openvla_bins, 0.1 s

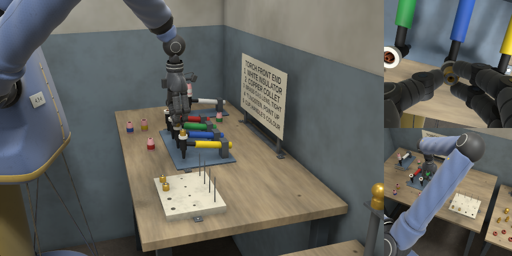R -56 -33 1357, 2 93 37, 43 33 -84, 8, tips 0 -16 176, 15 15 177, -15 14 178. Base. Camera 611, -2 -93 -37

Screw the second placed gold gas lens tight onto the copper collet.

129 127 128 129 162 142 0 128 130 127 128 126 128 128 126 128 128 128 128
